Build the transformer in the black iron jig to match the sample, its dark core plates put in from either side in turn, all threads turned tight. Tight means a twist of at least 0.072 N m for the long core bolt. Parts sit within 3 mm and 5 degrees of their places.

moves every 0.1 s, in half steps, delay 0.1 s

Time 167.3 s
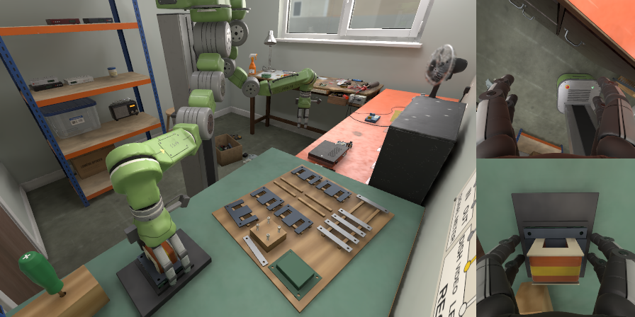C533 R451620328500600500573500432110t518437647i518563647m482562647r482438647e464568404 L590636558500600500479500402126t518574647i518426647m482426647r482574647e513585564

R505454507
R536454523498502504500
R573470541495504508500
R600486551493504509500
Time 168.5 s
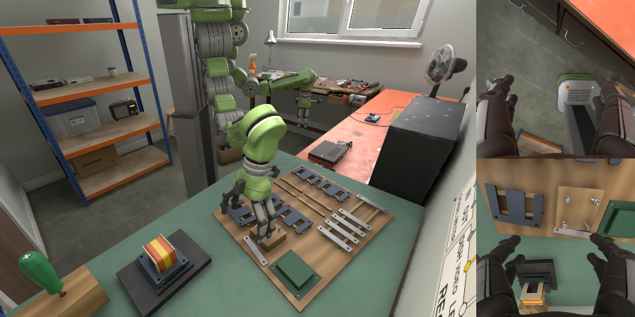C533 R506613349482597487566502425110t518437647i518563647m482562647r482438647e494581424 L590636558500600500479500402126t518574647i518426647m482426647r482574647e513585564

R622502525491504509500
R625502519491504507500
R623502515489506507500
R623502513489504507500
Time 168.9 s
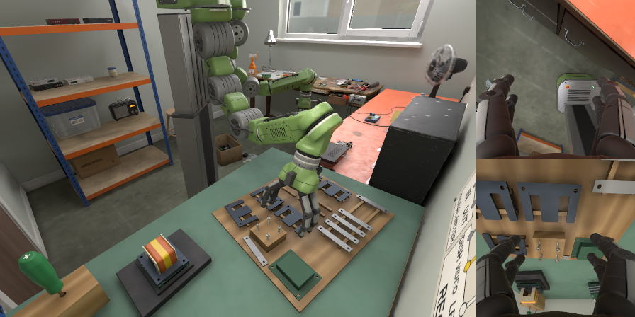C533 R530614353475595482564503423110t518437647i518563647m482562647r482438647e505579425 L590636558500600500479500402126t518574647i518426647m482426647r482574647e513585564

R624502509489504507500
R618502505489504507500
R608504500491504505500
R578512499494502503500
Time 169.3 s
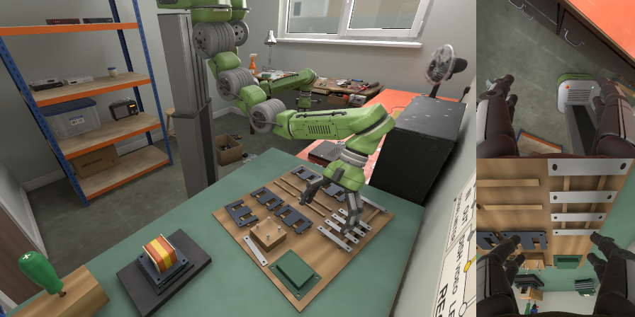C533 R556615354467591477560502420110t518437647i518563647m482562647r482438647e523570422 L590636558500600500479500402126t518574647i518426647m482426647r482574647e513585564

R544518500496500500500
R516514499
hold
hold
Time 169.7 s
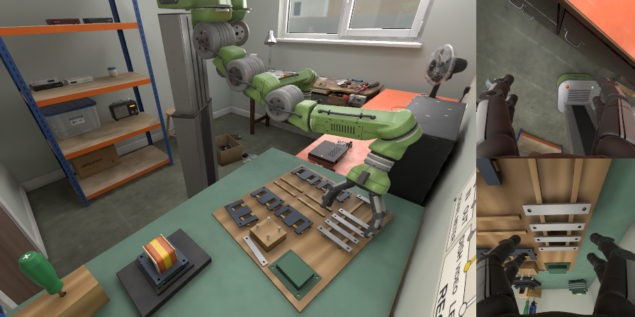C533 R568618354464590475559501419110t518437647i518563647m482562647r482438647e532560420 L590636558500600500479500402126t518574647i518426647m482426647r482574647e513585564

hold
hold
hold
Rt500502500i500498500m500498500r500502500
Rt500506500i500492501m500492501r500508501
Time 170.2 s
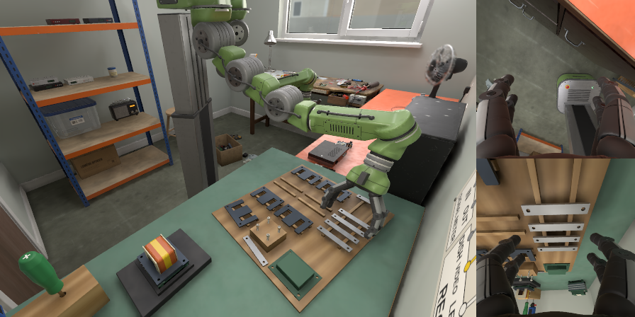C533 R568618354465590474559500419110t518437647i518563647m482562647r482438647e531560420 L590636559500600500479500402126t518574647i518426647m482426647r482574647e513585564

Rt500501500i500498500m500499500r500502500
Rt500504500i500494501m500494501r500506501
R500508502t500499500i500502500m500502500r500498500
R502526502498500500500m500502499
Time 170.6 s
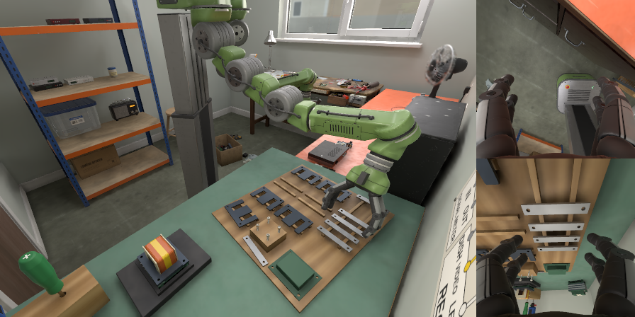C533 R568619353465590475559500419100t518441647i518557647m482557647r482443647e532560420 L590636559500600500479500402126t518574647i518426647m482426647r482574647e513585564

R502532502i500503499m500503499r500497499
R500530502
R498516502
hold
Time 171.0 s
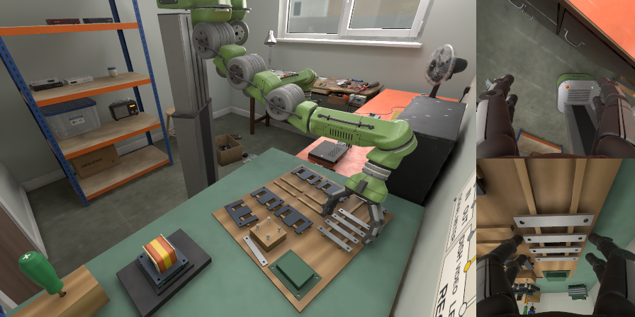C533 R569625353465590474559500419104t518440647i518560647m482560647r482440647e532559420 L590636558500600500479500402126t518574647i518426647m482426647r482574647e513585564

R498498502
hold
Rt500501499
Rt500506500i500495500m500495500r500505500
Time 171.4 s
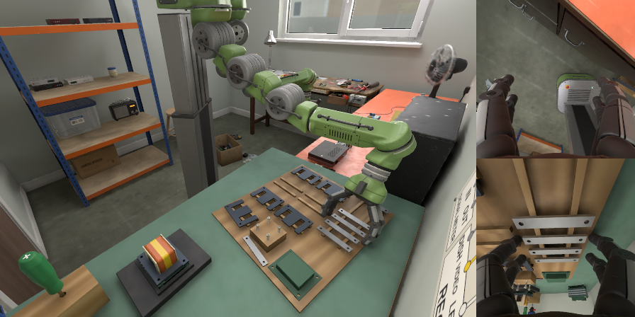C533 R569625353465590474559500419105t518439647i518560646m482560647r482440646e532559420 L590636559500600500479500402126t518574647i518426647m482426647r482574647e513585564

Rt500506500
Ri500494500m500495500r500506500
Ri500499500m500495500r500505500
Rt500503500
Rm500497500
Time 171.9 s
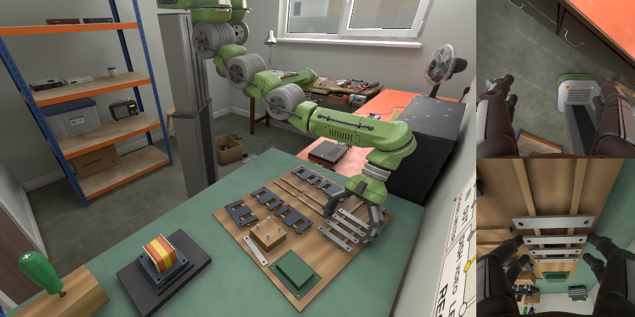C533 R569625353465590474559500419097t518444646i518557646m482553646r482447646e532559420 L590636558500600500479500402126t518574647i518426647m482426647r482574647e513585564

Rt500504500
Rt500501500i500496500m500497500r500503500
Rt500504501i500490501m500491501r500509501
Rt500505501i500489501m500491500r500510500
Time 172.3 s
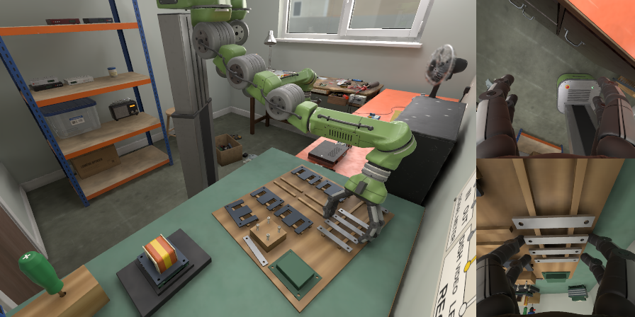C533 R569625353465590474559500419095t518446646i518557646m482550646r482450646e532559420 L590636559500600500479500402126t518574647i518426647m482426647r482574647e513585564

R496500504m500493500
R496500504m500497500r500503500
R496486504t500503500i500492501m500502500r500498500
R494462503t500501500i500494501m500504500r500496500
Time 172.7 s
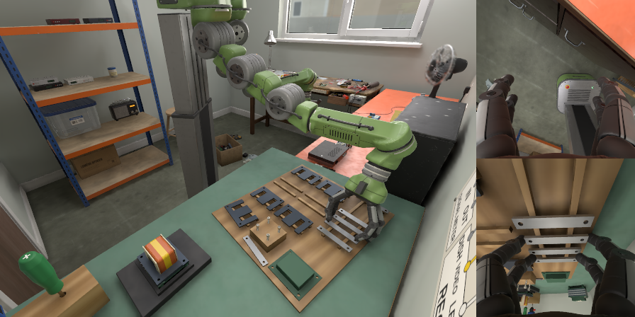C533 R569625353465590474559500419093t518447647i518556646m482542647r482458647e533559419 L590636559500600500479500402126t518574647i518426647m482426647r482574647e513585564

R474444498500498500500i500497500m500505500r500495500
R439442490500496500500t500501500i500499500m500504500r500496500
R405454485t500501500m500503500r500497500
R383472481500496502500t501500500i500499500m500503500r500497500
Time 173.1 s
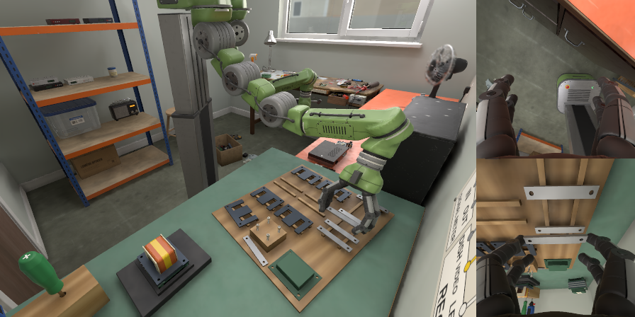C533 R558614351466590473561499421094t518445647i518555647m482548647r482453647e524569421 L590636559500600500479500402126t518574647i518426647m482426647r482574647e513585564

R375486479500496502500
R374490477500496502500i500499500
R374490477500496502500m500501500
R375490479502496502500t499502500i500498500m500499500r500501500
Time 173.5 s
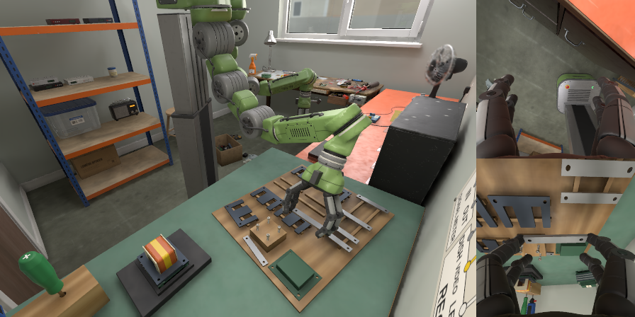C533 R535612347468590472564499423094t519445647i518555647m482549647r482451647e512577423 L589636558500600500479500402126t518574647i518426647m482426647r482574647e513585564

R373490479502496502500t499505500i500495500m500495500r500505500
R374490477500496502500t499507500i500492501m500493500r500507500
R376490477500496502500
R375488479500496502500t500506500i500491500m500495500r500505500
